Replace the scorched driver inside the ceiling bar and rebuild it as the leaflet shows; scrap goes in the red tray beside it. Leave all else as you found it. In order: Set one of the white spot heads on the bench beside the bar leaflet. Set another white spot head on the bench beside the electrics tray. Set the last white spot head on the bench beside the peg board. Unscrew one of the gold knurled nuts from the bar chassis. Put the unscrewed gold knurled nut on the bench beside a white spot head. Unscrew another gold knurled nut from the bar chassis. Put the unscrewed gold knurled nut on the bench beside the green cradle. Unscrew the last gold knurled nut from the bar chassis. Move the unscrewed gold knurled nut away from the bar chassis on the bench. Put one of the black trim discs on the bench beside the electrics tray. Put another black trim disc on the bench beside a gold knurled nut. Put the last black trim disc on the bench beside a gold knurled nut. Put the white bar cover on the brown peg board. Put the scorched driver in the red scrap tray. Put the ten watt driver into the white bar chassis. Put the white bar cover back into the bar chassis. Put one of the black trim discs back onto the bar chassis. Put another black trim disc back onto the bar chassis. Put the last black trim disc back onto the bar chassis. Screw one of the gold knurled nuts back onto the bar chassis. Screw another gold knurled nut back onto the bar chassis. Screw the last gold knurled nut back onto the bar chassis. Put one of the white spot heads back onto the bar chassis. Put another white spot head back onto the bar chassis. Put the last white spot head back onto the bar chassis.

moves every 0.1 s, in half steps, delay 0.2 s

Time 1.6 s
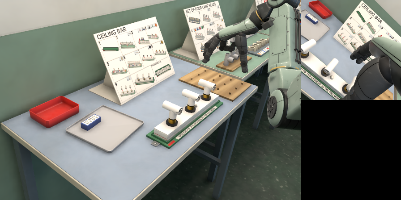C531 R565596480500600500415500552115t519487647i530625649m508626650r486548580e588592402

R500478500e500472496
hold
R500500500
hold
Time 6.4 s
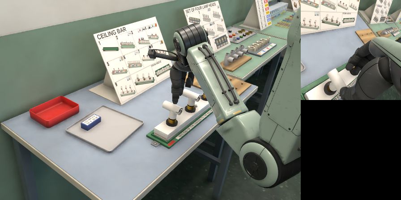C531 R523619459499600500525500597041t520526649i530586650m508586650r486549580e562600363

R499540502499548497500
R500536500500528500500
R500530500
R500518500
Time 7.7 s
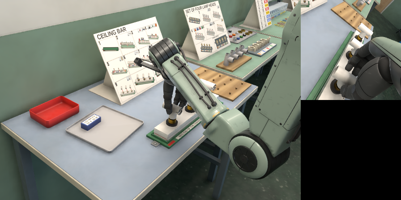C531 R523631460499600500563500578031t520532649i530582650m508582650r486549580e557600368

Rt500499500i500496500m500495500
Ri500496500m501500500
Ri500495500m500501500
Rt500508498i500498499m500496498
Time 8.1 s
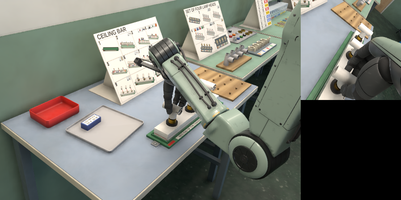C531 R523631460499600500563500578026t520532649i530578650m508577650r486549580e557600368

R500496500t502522494i499492497m499489496r500500497
R500494500500494500500t503534488i498485494m499483493
R500492500500468500500t504537486i497482494m499482492r500500496
R500492500500440500500m499482492r500500497
R501492498502428501500t503536486i498482494r500500497
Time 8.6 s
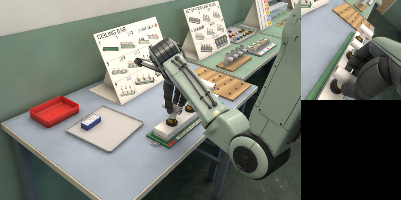C531 R523631460500600500558501581022t520535648i531576649m508576649r486549577e558600368

R501492498502430501500r500500497
R500492500502436501500r500501497
R500492500502438501500
R500494500501438503500r500501497
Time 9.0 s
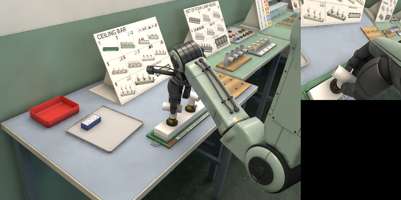C531 R523630460500600499510501599022t521535648i531576650m508576650r486549573e564600360

R500494500501440503500
R500492500502446501500r500501497
R500492500502466501500
R500494500499492502500
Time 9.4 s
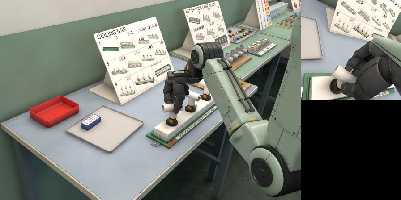C531 R523630460500600499470501595022t521535649i531576650m508576650r486550570e565600356

R500494500499524502500t502536486r500501499
R500494500500550500500
R501494498501560498500
R500494500501562498500
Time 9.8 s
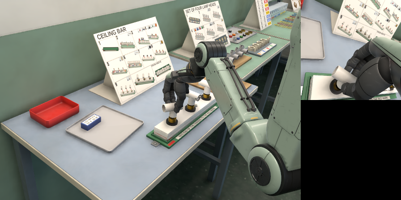C531 R523629460500600500463500593022t520535649i531576650m509576650r486551568e565600357

R500494500500564500500
R500496500500564500500
R500500500498568499500
R500500500498574499500
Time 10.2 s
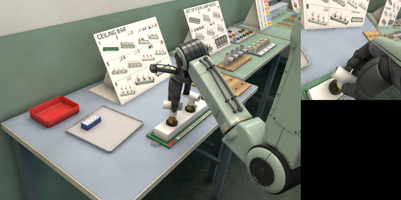C531 R523628460499600500516500599022t519535648i531576650m509576650r486552568e564600359

R500498500499566497500
R500498500499538497500
hold
hold
